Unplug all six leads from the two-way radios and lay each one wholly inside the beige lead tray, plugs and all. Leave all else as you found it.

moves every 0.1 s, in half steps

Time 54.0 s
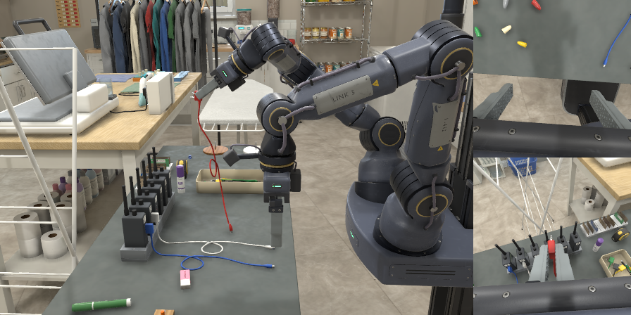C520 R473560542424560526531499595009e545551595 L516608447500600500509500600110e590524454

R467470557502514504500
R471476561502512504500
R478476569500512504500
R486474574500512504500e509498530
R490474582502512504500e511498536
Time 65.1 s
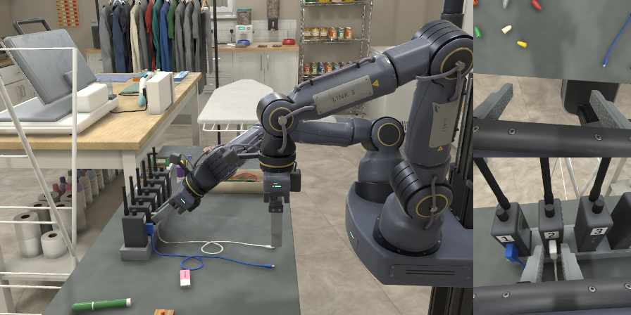C520 R442636517424565506508500600016e526593581 L516608447500600500509500600110e590524454

hold
hold
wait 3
R516498498e500506508
R532498497
R546494497
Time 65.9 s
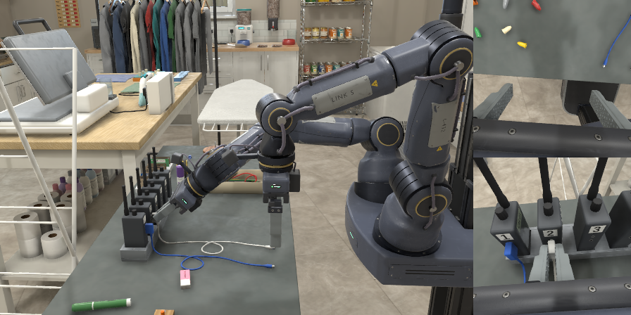C520 R444636517423564506508500600009e526593582 L515608447500600500509500600110e590524454

R550484497
R542458503498502500500
R536432507500504502500e506464514
R536408511500504502500e508454512
R536400511500506502500e512448508
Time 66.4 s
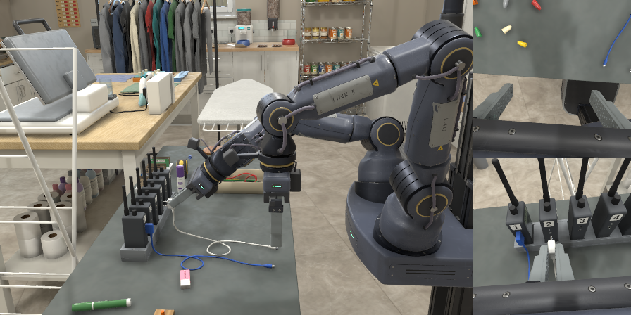C520 R455624518423564507509500600009e528585587 L516608447500600500509500600110e590524454

R538390513500506502500e516440508
R538392511502506502500e518442502
R538394513502506502500e518446500
R538394513500506502500e520448498
R538394513500506502500e522446498
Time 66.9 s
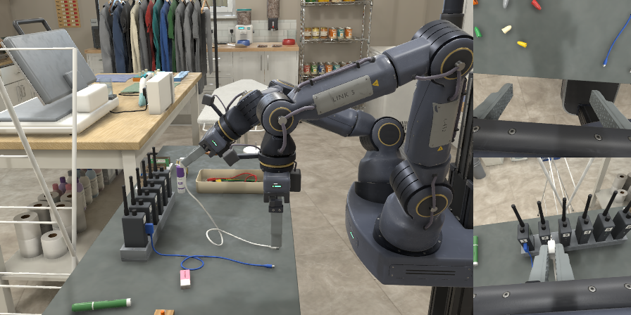C520 R464596520423562511514500599009e532571588 L516608447500600500509500600110e590524454

R538390515500506502500e524446493
R534394519500506502500e524450493
R531394525500508502500e528452495
R521406532502508504500e526456497
R513420538502508504500e522466504
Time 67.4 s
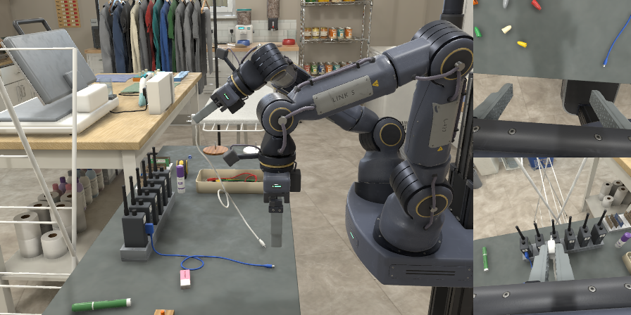C520 R472569525422561516520499598009e539557587 L516608447500600500509500600110e590525454

R501438546500510504500
R493450552500510504500
R483462558502510504500
R479472562502510504500
R479478566500510504500e505498530
